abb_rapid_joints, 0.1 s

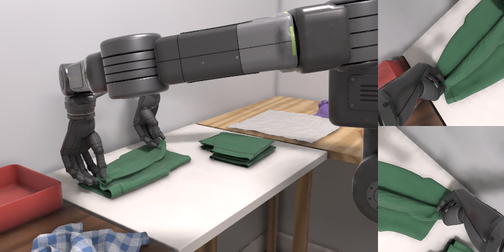R joints 86 1 -100 35 -86 78 -138, 576 -40 35, -61 8 -79, 78 -10 -61, 0, tips 13 51 119, 22 54 124, 3 60 126, -12 57 122, -29 59 109. L joints 84 29 -94 60 87 -79 24, 549 218 35, -60 8 -79, -79 10 61, 2, tips 17 -43 122, 22 -61 126, 4 -58 125, -12 -58 122, -28 -58 109. Torso joints 267. Base. Camera -96 897 408, 50 -82 -27, -86 -52 -1
T_ROB_R: MoveAbsJ [85.7,1.3,-99.8,35.4,-86.0,78.2,-138.5], vmax, fine, tool0;
T_ROB_R: g_MoveTo 0.0;
T_ROB_R: Set_thumb [13.4,51.1,118.7];
T_ROB_R: Set_index [22.0,53.8,123.9];
T_ROB_R: Set_middle [3.2,59.9,125.9];
T_ROB_R: Set_ring [-12.3,57.0,121.7];
T_ROB_R: Set_little [-28.6,59.3,109.2];
T_ROB_L: MoveAbsJ [84.0,29.0,-93.5,59.7,86.8,-79.1,24.1], vmax, fine, tool0;
T_ROB_L: g_MoveTo 1.5;
T_ROB_L: Set_thumb [16.7,-42.9,122.1];
T_ROB_L: Set_index [22.3,-60.9,125.7];
T_ROB_L: Set_middle [4.2,-57.9,124.8];
T_ROB_L: Set_ring [-12.3,-57.9,121.6];
T_ROB_L: Set_little [-27.5,-58.5,109.1];
Set_torso [267.5];
Set_base [0.0,0.0,0.0];

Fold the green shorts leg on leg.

T_ROB_R: MoveAbsJ [86.1,2.2,-100.0,37.5,-86.5,77.8,-137.2], vmax, fine, tool0;
T_ROB_R: g_MoveTo 21.3;
T_ROB_R: Set_thumb [15.4,26.2,124.9];
T_ROB_R: Set_index [22.2,61.9,125.2];
T_ROB_R: Set_middle [4.3,62.8,125.2];
T_ROB_R: Set_ring [-12.3,62.7,121.7];
T_ROB_R: Set_little [-27.9,64.3,109.2];
T_ROB_L: MoveAbsJ [84.2,29.6,-93.6,61.4,86.1,-78.6,25.3], vmax, fine, tool0;
T_ROB_L: g_MoveTo 21.1;
T_ROB_L: Set_thumb [14.3,-26.9,124.6];
T_ROB_L: Set_index [20.5,-62.8,125.3];
T_ROB_L: Set_middle [4.2,-63.7,125.8];
T_ROB_L: Set_ring [-12.3,-63.5,121.6];
T_ROB_L: Set_little [-27.6,-64.3,109.1];
Set_base [-0.2,0.1,0.0];
